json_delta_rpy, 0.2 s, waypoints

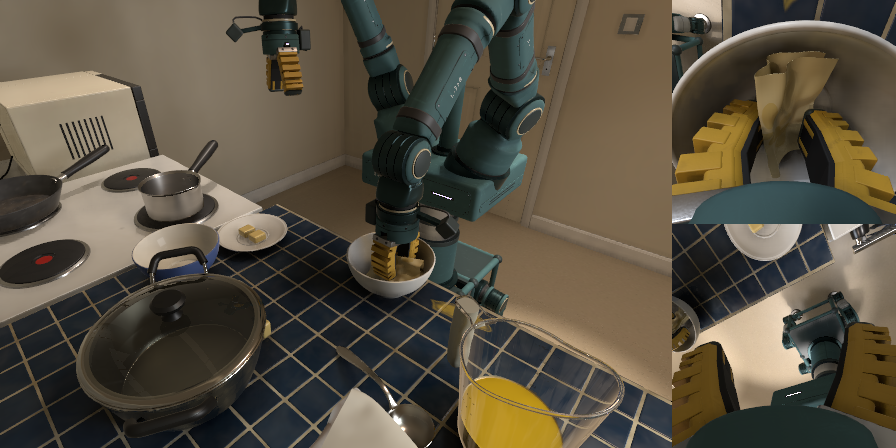R 521 -97 288, 9 9 -99, -33 -94 -11, 72. L 567 226 44, 0 0 -100, 100 0 0, 26. Camera 1022 540 456, -61 -61 -51, -70 72 -2

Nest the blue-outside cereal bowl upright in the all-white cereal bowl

{"right": {"position": {"x": 29.1, "y": -2.2, "z": -20.0}, "rotation": {"roll": 2.8, "pitch": -2.3, "yaw": -9.1}, "grip": 0.75}, "left": {"position": {"x": -5.0, "y": -0.2, "z": 25.0}, "grip": 0.28}}
